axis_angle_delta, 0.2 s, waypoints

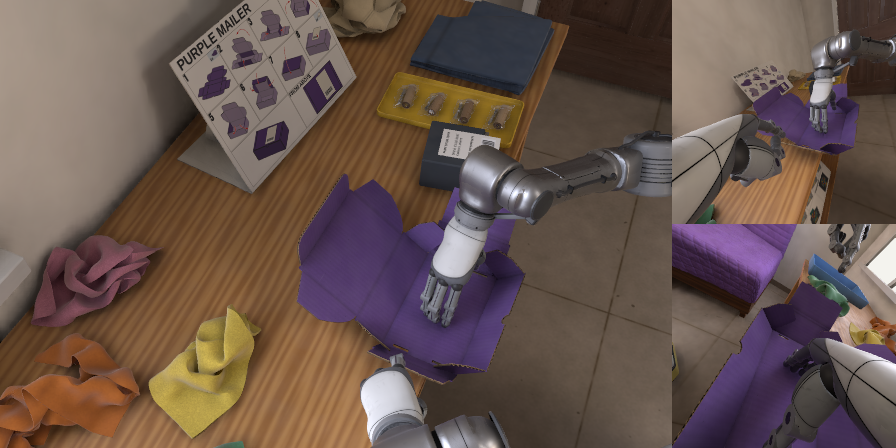R 664 -32 812, -6 -16 -99, 20 96 -17, 104, tips 9 -9 133, 25 113 135, 6 114 137, -11 113 132. L 652 267 933, -12 -30 -95, -72 69 -13, 0, tips 27 -85 102, 31 -119 131, 5 -43 71, -11 -41 63. Base. Camera 559 685 1832, 28 -58 -77, -91 -43 -1

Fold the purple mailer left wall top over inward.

right position: -1.6 0.2 1.1; rotation: -0.70 0.20 -0.69 13.8; gripper: 10.3; thumb: 0.0 -0.1 0.0; middle: 0.0 -0.1 -0.1; ring: 0.0 0.0 0.0
left position: 0.3 0.4 -0.2; rotation: -0.51 0.52 0.68 12.4; thumb: 0.0 0.0 0.1; index: 0.0 0.0 0.0; middle: 0.1 0.0 0.0; ring: 0.0 0.0 0.0
base: -0.1 0.0 0.0
